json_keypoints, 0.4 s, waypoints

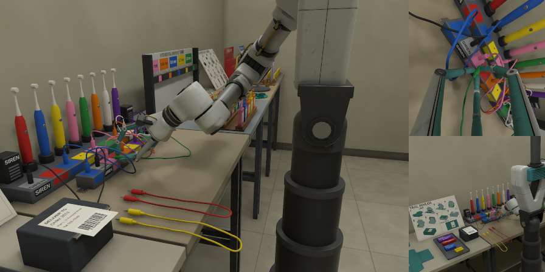R 532 -120 44, 78 -1 -63, 31 -87 39, 14, tips 0 -12 199, 14 8 199, -11 6 199. Base. Camera 45 644 391, 28 -91 -31, -96 -29 -1
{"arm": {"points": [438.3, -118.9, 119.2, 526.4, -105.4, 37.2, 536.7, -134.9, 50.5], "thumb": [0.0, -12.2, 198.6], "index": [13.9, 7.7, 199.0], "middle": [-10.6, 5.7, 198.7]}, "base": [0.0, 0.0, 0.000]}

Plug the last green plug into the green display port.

{"arm": {"points": [438.7, -118.9, 118.8, 528.8, -111.5, 39.3, 535.0, -128.9, 47.1], "thumb": [0.0, -4.8, 196.0], "index": [1.0, 0.5, 194.5], "middle": [-0.4, -0.1, 194.8]}, "base": [0.0, 0.1, 0.000]}
